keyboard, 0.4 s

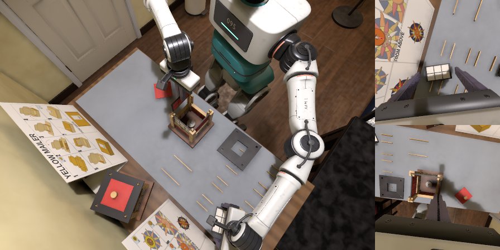R -30 659 354, 1 100 0, -74 0 67, 3. L 117 830 -98, -10 99 3, 28 0 96, 113. Base. Camera 894, -1 94 34, 100 1 0

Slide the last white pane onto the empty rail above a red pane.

R> f20 w1 x3 L> a1 f31 w1
